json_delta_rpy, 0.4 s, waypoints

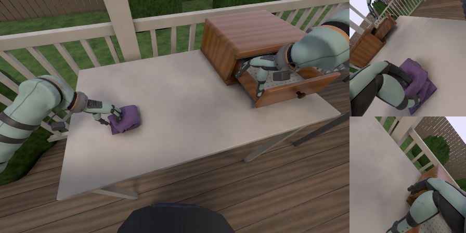R 545 -218 944, 0 0 -100, 92 40 0, 81, tips 12 -10 103, 18 88 104, 4 90 105. L 466 252 821, 0 0 -100, -39 92 0, 28, tips 13 -19 104, 17 -60 105, 4 -60 105. Base. Head 2 41. Camera 208 3 1244, 56 3 -83, 4 -100 -1

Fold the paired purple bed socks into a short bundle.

{"right": {"position": {"x": -12.6, "y": 85.1, "z": -13.3}, "rotation": {"roll": 0.5, "pitch": -0.4, "yaw": 0.0}, "thumb": {"thumb_x": 0.1, "thumb_y": 0.1, "thumb_z": 0.4}, "index": {"index_x": 0.0, "index_y": 1.0, "index_z": 0.0}, "middle": {"middle_x": 0.1, "middle_y": -0.5, "middle_z": -0.2}}, "left": {"position": {"x": -10.0, "y": 28.5, "z": 58.6}, "rotation": {"roll": 0.1, "pitch": 0.0, "yaw": 5.7}, "grip": 0.36, "thumb": {"thumb_x": -0.4, "thumb_y": 1.0, "thumb_z": 0.3}, "index": {"index_x": 0.5, "index_y": -0.5, "index_z": 0.5}, "middle": {"middle_x": 0.0, "middle_y": -0.1, "middle_z": 0.0}}}
